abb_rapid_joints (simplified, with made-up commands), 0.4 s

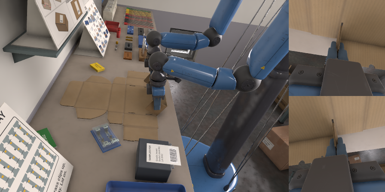R joints -14 2 91 3 -102 15, 402 -125 61, -16 1 -99, -1 -100 0, 7. L joints -17 3 90 3 -102 18, 403 106 62, -16 0 -99, 1 -100 0, 7. Torso joints 798. Base. Camera 575 788 623, -13 -79 -59, -99 4 15
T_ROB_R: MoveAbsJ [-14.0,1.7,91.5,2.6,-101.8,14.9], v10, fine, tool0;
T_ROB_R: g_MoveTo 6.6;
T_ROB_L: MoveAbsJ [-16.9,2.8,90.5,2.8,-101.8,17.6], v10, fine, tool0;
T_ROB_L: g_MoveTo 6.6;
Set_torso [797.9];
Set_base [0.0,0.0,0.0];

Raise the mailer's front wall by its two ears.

T_ROB_R: MoveAbsJ [-15.2,-11.7,105.0,-1.9,-85.9,15.3], v150, fine, tool0;
T_ROB_R: g_MoveTo 0.2;
T_ROB_L: MoveAbsJ [-24.0,-8.9,102.5,-3.0,-86.8,23.9], v150, fine, tool0;
T_ROB_L: g_MoveTo 0.0;
Set_base [0.1,-0.1,0.0];
